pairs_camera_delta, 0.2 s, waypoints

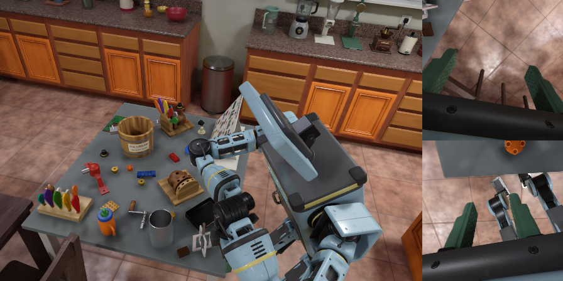R 94 389 1244, -8 77 63, 4 -63 77, 43. L 38 346 947, -6 77 63, 23 63 -74, 89. Base. Camera 1202, 7 -77 -63

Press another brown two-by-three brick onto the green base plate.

R: position x=-1 y=+0 z=+0 rotation rx=+0.0 ry=+0.0 rz=-0.1 | L: position x=-17 y=+3 z=+29 rotation rx=+1.5 ry=-0.4 rz=-2.5 grip=-7
